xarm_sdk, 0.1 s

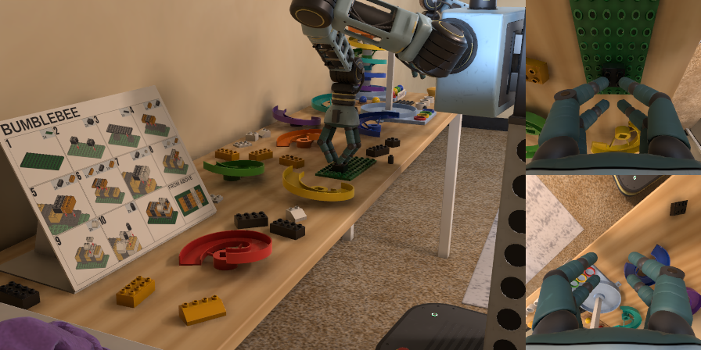R 310 -391 194, 0 1 -100, 50 87 0, 40, tips 19 -29 131, 19 28 131, -19 28 131, -19 -28 131. L 332 159 47, 0 14 -99, -100 -7 -1, 12, tips 19 15 131, 19 -14 131, -19 -13 131, -19 14 131. Base. Camera -372 1574 492, 52 -80 -30, -84 -55 0
right.set_servo_cartesian([309.9, -390.9, 194.4, 179.7, -0.2, 149.9])
right.set_gripper_position(308)
right.move_thumb(18.6, -28.7, 130.9)
right.move_index(18.6, 28.0, 131.1)
right.move_middle(-18.6, 28.0, 131.1)
right.move_ring(-18.6, -27.9, 131.1)
left.set_servo_cartesian([332.3, 158.9, 47.0, -179.6, 8.2, -86.1])
left.set_gripper_position(95)
left.move_thumb(18.5, 14.7, 130.9)
left.move_index(18.6, -14.0, 130.7)
left.move_middle(-18.6, -13.4, 130.8)
left.move_ring(-18.6, 13.5, 131.0)
base.move(0.0, 0.0, 0.0)

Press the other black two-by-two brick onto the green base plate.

right.set_servo_cartesian([309.9, -390.8, 194.2, 179.8, -0.2, 149.9])
right.set_gripper_position(311)
right.move_thumb(18.6, -28.9, 130.9)
right.move_index(18.6, 28.3, 131.1)
right.move_middle(-18.6, 28.3, 131.1)
right.move_ring(-18.6, -28.3, 131.1)
left.set_servo_cartesian([332.7, 159.1, 47.8, -179.6, 8.2, -86.0])
left.set_gripper_position(99)
left.move_thumb(18.5, 15.2, 130.9)
left.move_index(18.6, -15.1, 130.9)
left.move_middle(-18.6, -13.7, 130.8)
left.move_ring(-18.6, 14.2, 131.0)
